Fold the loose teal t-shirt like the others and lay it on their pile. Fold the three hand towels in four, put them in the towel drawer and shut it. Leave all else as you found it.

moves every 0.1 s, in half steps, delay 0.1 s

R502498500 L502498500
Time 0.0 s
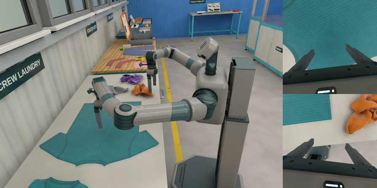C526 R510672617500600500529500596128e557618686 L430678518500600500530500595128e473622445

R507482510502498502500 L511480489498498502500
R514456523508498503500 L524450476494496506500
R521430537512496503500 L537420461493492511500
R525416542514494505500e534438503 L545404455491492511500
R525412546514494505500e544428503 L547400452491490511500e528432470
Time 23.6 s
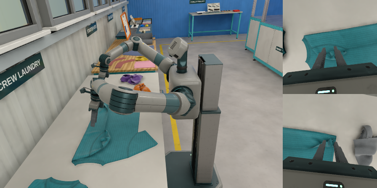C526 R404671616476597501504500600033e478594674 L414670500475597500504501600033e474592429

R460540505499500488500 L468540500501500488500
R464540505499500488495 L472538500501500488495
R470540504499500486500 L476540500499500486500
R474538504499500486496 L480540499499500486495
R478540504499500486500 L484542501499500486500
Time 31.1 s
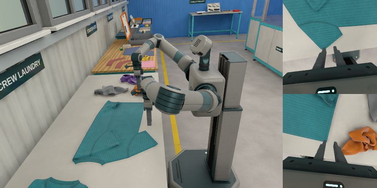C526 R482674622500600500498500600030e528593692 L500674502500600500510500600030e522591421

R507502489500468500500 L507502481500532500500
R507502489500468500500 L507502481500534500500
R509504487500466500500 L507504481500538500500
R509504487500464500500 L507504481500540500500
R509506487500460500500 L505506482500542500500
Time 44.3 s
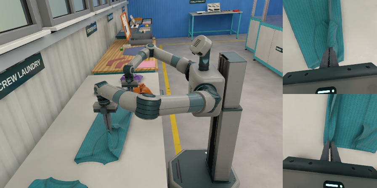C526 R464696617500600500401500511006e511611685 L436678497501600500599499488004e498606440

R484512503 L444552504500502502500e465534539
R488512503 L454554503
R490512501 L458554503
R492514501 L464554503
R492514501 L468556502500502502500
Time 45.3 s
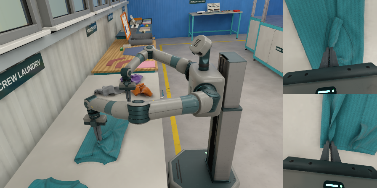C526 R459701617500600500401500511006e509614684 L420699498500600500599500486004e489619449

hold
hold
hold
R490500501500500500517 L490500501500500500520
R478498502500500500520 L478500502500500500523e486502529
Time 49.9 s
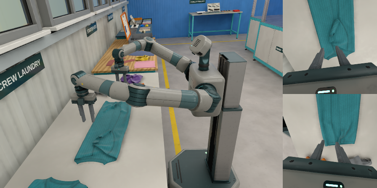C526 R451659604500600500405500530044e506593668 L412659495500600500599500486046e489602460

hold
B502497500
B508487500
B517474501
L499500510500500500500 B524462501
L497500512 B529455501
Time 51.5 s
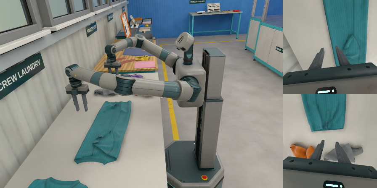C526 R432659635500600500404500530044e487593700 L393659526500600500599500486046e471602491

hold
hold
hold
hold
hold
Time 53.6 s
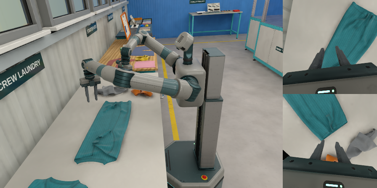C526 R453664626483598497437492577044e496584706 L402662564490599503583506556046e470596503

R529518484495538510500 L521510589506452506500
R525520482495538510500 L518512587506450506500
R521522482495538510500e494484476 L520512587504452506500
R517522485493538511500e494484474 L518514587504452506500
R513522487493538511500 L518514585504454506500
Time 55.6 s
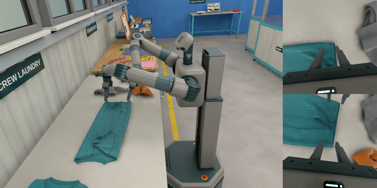C526 R458692618466594506505495600044e483588688 L412692621483598506505495600046e464605545

hold
hold
R500508500498500500503 L498508498498500500500
R500520500494498500504 L496520500494498500503
R498534500490498501500 L492536501490498501500
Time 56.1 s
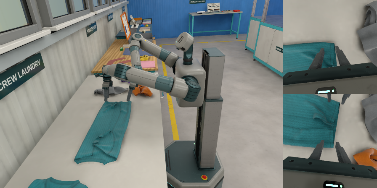C526 R458693618466594505505496600048e483589689 L412693621483598505505496600046e464606545

R494544500488496501500 L490544503486498501505
R494544500488496501500 L490544503486498501500
R496538500490496501500 L492536501488498501500
R498522498494498500503 L496524500
hold
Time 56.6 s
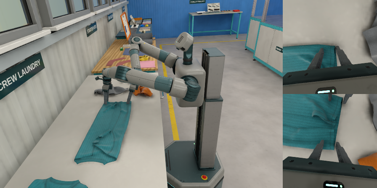C526 R457701619466594497503504600051e482598695 L410701622483598496503504600051e464612553

R502502498 L500502498498500502500
hold
hold
hold
R502500498 L502498498
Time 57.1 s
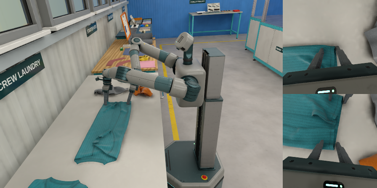C526 R457701619466594497503504600051e481598695 L410702622482598495503505600051e464612554

R502502498 L502502498
R500502498 L502504498
R500504498 L502506498
L502506498
hold
R502500498500500500494 L504504498500500500492
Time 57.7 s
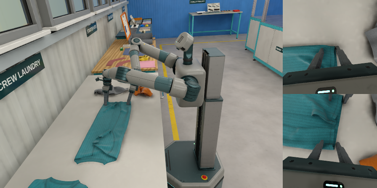C526 R457702619466594497503504600051e481599695 L410703622482598495503505600051e464613554

R502500496 L504502496
R502500494500500500492 L502504494502500500494
R499500492 L501504492
R499500492500500500491 L501504492502500500493
R499502490 L501504490
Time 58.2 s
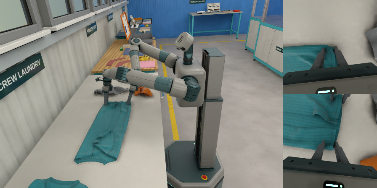C526 R457702618466594497503504600030e481599694 L410703621482598495503505600031e464613553

R501502492500500500495 L503506492500500500494
R501502492 L503506492
R501504492500500500492 L503506492500500500493
R501504492 L503506490
R499504492500500500494 L501506490500500500492
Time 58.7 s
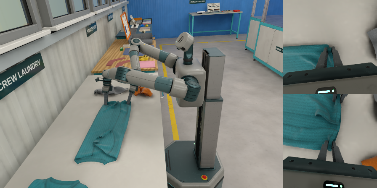C526 R457702617466594496503505600017e480599693 L410703620482598495503505600019e464612552

R499504490 L501504490
R501504492502500500494 L501506490500500500493
R501504492 L501506490500500498493
R501504492 L501506490
R501504490 L501506490
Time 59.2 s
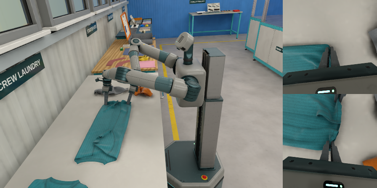C526 R456702615465594497503504600008e479599692 L410703618482598495503505600007e463612551

L501504490500500500500
hold
L502506494
hold
hold
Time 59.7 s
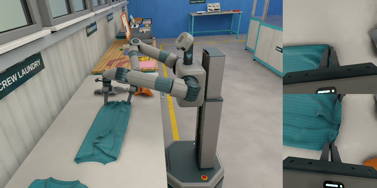C526 R456702614466594497503504600007e479599691 L409703618482598495503505600007e463612550

R502502496
hold
R502504496
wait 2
R501490492 L503492490502500500500
R503478486504500500500 L503476484504502500500
R503462480506500500500 L500460478508502499500
R502450474508502499500 L500448474510502499500
R502440470506502500500 L500438468510502499500
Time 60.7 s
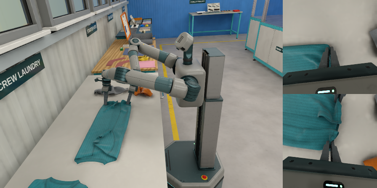C526 R456699613466594499503502600007e479595687 L409699615482598498503503600007e463609544

R499436462506502500500 L501434464508502499500e504464448
R499428454508502499500 L499428454508502499500
R498424446508502499500e507444433 L498422446508502499500
R497422438508504501500 L495422436508502499500
R497424430508502501500 L497422430510500499500
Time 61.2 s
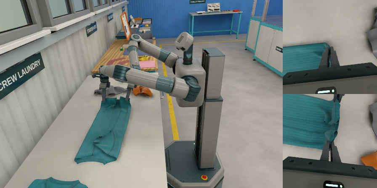C526 R456685604466594504505497600007e480584676 L409686607483598504505497600007e464601531

R497430428508502499500 L497430426508500499500
R497436426508502499500 L495436426508500499500e514476421
R497444426508502499500 L497446428508502499500e515482425
R497452428506502500500 L497452430508502499500e515486429
R499460434506502500500 L499460434e513492437
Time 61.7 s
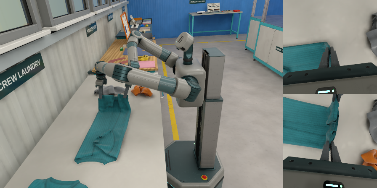C526 R454672590467594510506491599007e481577660 L407673593483598510506490599007e467595514

R498468440504502502500 L497466438506502500500e512496443
R498474448504502502500 L498472446
R499478454 L498478452504500500500
R500484468 L500486468
hold
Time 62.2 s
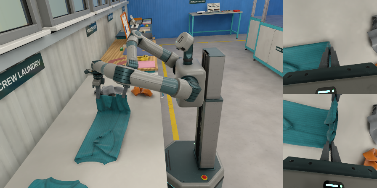C526 R454667578467593514508488599007e482575648 L406667581483598514506487599007e470594504

R502496496500500500500
hold
L502498502
hold
hold
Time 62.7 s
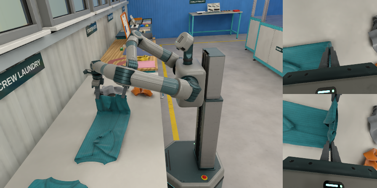C526 R453666577467593514508488599007e482575647 L406666579483598514506486599007e470594503

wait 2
B500502500
B500510500
B501522500
B502535500
B502546500
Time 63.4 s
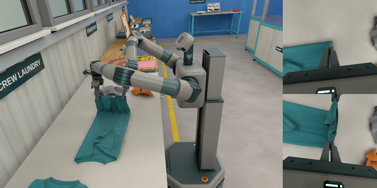C526 R453666570467593513508489599007e481575639 L406666572483598514506487599007e470594495

B502555501
B502561501
B503565500
B503566500
B502564501
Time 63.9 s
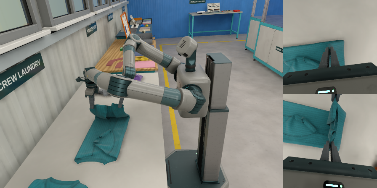C526 R450666536467593514507488599007e479575607 L403666539483598514506486599007e467594463

B502560501
B502553500
B502544500
L502498506 B501533501
B501522501
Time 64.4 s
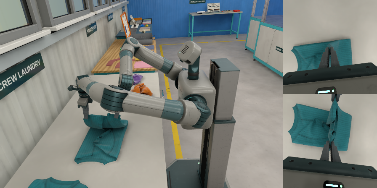C526 R448666510467593514507488599007e477575581 L401666512483598515506486599007e466594437

hold
hold
hold
hold
hold
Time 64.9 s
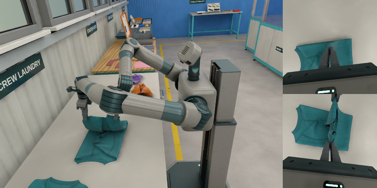C526 R448666508467593514507488599007e476575579 L401666511483598514506487599007e465594434

hold
hold
hold
hold
hold
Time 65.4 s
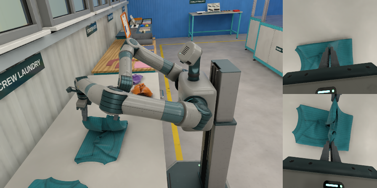C526 R448666508467593514507488599007e476575578 L401666510483598514506486599007e466594434

R501504490 L501504490
R498510478502502500500 L500510478502500500500
R498518468 L500516468
R497522460504502500500 L497520460504502500500
R497526456504502502500 L497524456504502500500
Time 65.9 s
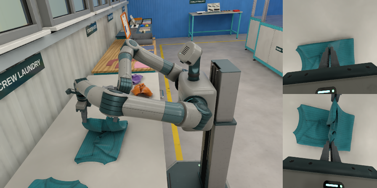C526 R448668503467593515508487599007e475577573 L401669506484597515506485599007e466596430

R496530452504502502500 L496528452506502502500
R496536446506502502500 L496534448506502502500
R496542444506502500500 L498542444506502500500e508532449
R496546442506502500500 L498546444506502500500
R496552442504502500500 L496550444506500500500
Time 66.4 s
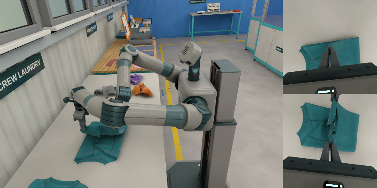C526 R446676492468593520510482598007e474583558 L399676495484597520507481598007e468601419

R496554444504502502500e498544422 L498552446506500500500
R496556448504502502500 L498556450506500500500
R496554452504502502500 L499554454
R499550458504502502500 L499552460504502500500
R499548466 L497548466504502500500
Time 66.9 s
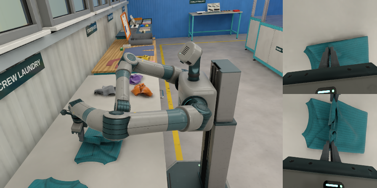C526 R445688482468592524511479597007e473592544 L399687485484596524508477597007e469609410

R500542470e491554463 L498544470
R500538476502500500500e486562473 L498538476502500502500
R501534480e486556479 L501532480502500502500
R501522488 L501522488
hold
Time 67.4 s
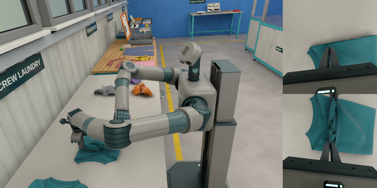C526 R445696477468591525512477597007e472602538 L398696480484595526508475597007e471615406

hold
hold
hold
hold
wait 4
R501502488494500500520 L503502488494498500519
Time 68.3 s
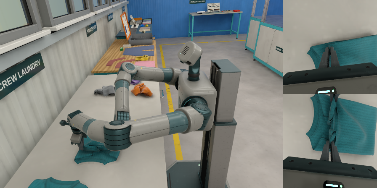C526 R445696476468591525512477597007e472602538 L398696479484595526508475596007e471615405

R500508474490498501500 L502508472488498499500
R501510460484496501500 L501510458480496499500e497486512
R501508454480492501500 L498508452476496500500e495482516
R500504450476492502500 L498502450474496502500e497476516
R498500446476492502500 L498500446474496502500
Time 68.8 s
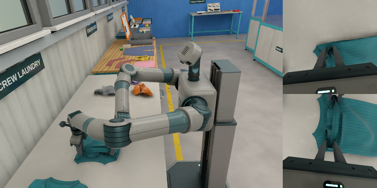C526 R444698469467593515509487599027e471604538 L398698472484598514506487599026e470612407

R498498442476492502500 L498496440476496502500
R498494442478492502500 L499494438476496500503
R499484456482492501500 L498484452480496499500
R500470474486494501504 L500470472484496501503
R501450490490496501500 L501448488488498501500
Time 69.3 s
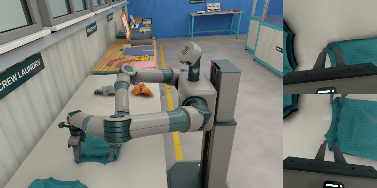C526 R444696459466594500504501600031e470606539 L397696461483599499504501600030e471608408

R502434498492498501500e503466518 L502434498492498501503e505464514
R502432502 L502430504
R502434506498500500504 L503434508
R505440514 L503440514
R506444522500500500503 L503444520500500500504
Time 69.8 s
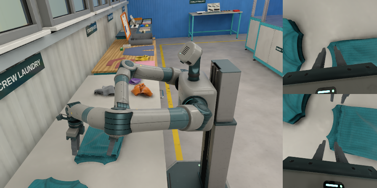C526 R444684459465594497503504600035e471599543 L397684461483598496503505600033e472602410

R506444530 L504446528
R509446537 L507446538
R509448545 L507446546
R510452551500500500504e502464550 L508450552498500500505e491474541
R510456559 L506454558e489474545
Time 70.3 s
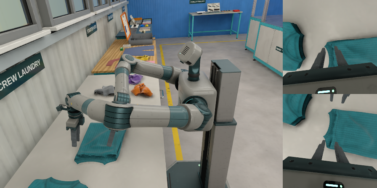C526 R445674466465594497503504600042e471592551 L398674468483598496503505600042e472597414

R513458563 L507458562e488476549
R513460567 L507462566e486480551
R513464569500500500504 L507466570500500500504e486484551
R513468571 L509468572e486486553
R513472573 L509470574e486488553
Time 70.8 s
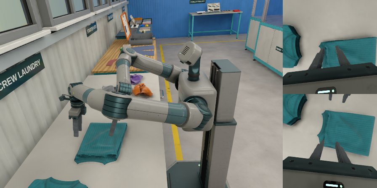C526 R447666479465594496503505600046e472584564 L399666481483598495503505600046e470591424

R516476575 L509474574e484490557
R516480577502500500503 L509478574500500500503e484492557
R516484577 L510484575e484494559
R514486575 L508486576e486496559
R514488575 L508488576e486498561
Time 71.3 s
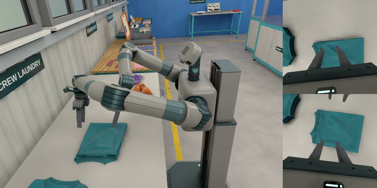C526 R450662494465594497502504600049e473580579 L400663496483598495503505600049e468589435

R513490573 L509490574e486500559
R510494553 L508494554e489502543
R506496532 Le492504525
hold
hold
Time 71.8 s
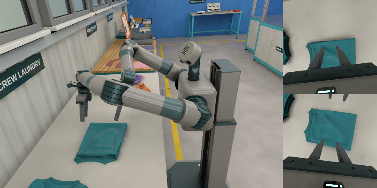C526 R451661504465594497502504600049e474579588 L401662506483598495503506600049e466588442

hold
hold
R503504518 L501502520500500502500
R503510536498500502500 L503508540500500504500
R502516554498500504500 L502514560500500506500
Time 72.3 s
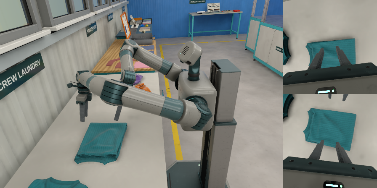C526 R451662505465594497502504600049e474579590 L401662507482598495503505600049e466589444

R501520566498500506500 L503518572499500508500
R501528572498500506500 L502524578499500510500e491508563
R502534576498500506500 L504532582499500510500e491510569
R502544578499500508500 L502542582499500512500
R502550578499498510500 L502550584499500512500
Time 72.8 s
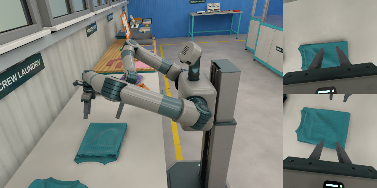C526 R451668520461592496502506600049e475583604 L401668523476597494502506600049e464590456

R501560574499498510500 L502560578499500514500
R503566566499498510500 L503564572499500514500
R502570554499500508500 L502568560499500514500e490530555
R503570542499500508500 L501570546499500512500e490532549
R504572532499500508500 L500572532e489536539
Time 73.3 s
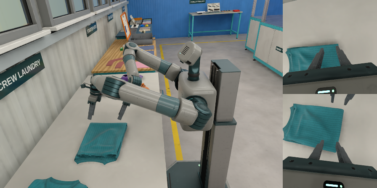C526 R451681533455589494501507600049e474591615 L401681537467594493501508600049e462595468

R506572522 L500572524e488542533
R505568516500500506500 L501570516500500502500
R503564510500500504500e480550499 L501564510
R502558506498498504500e482550499 L500560506498500502500
R502552504498498504500e484546499 L500552504
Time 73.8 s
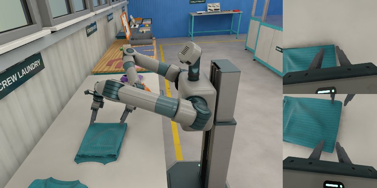C526 R451695536451587493500508600049e470602616 L401695540466594493501508600049e460602474

R504536502 L500536502
R502520500500500502500 L502518500500500500500
R502506498
hold
hold
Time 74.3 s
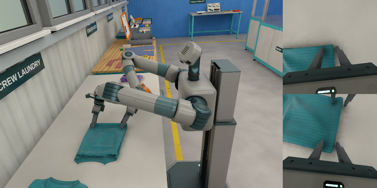C526 R451700536450586493500508600049e468606616 L401700541465593492501509600049e459605475

hold
hold
hold
R502498496 L502498496
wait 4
R502500498 L502500500
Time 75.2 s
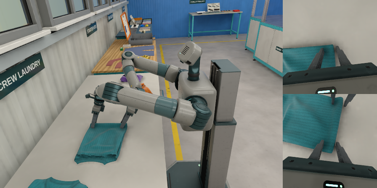C526 R451700536450586493500508600048e468606615 L401700541465594492501509600049e459605475

R502502498 L502502500
L502504500
L502504498
L502506498
R502502500
R500502498500500500494 L502504498500500500494
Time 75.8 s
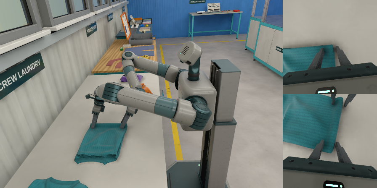C526 R451701536450586493500508600048e468606615 L401701541465594492501509600049e459606475

R500502496 L502502496
R502500494500500500489 L502500494500500500493
R502502494 L501500492
R502502494500500500492 L501500492500500500492
R501502492 L501502492
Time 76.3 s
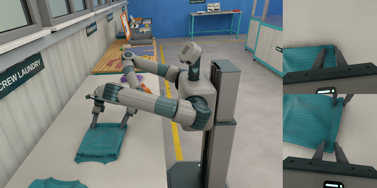C526 R451701535450586492500509600029e468607615 L401701540465593492501509600029e459606474

R501502492502500500494 L502504494500500500494
R501504492 L502506494
R499504492502500500492 L501504492502500500492
L501504492
R500502494500500500493 L501506492502500500492
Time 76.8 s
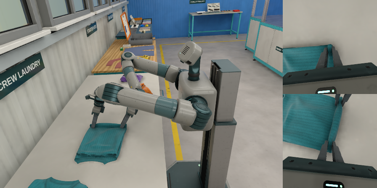C526 R451701534450586493500508600017e467607613 L401701539465593492501509600018e458606473

R501502492 L501506492
R501504492500500498494 L501506492500500500494
R501504492 L501504490
R501504492500500498495 L501504490500500500495
R501504492500500500495 L499504490500500500495
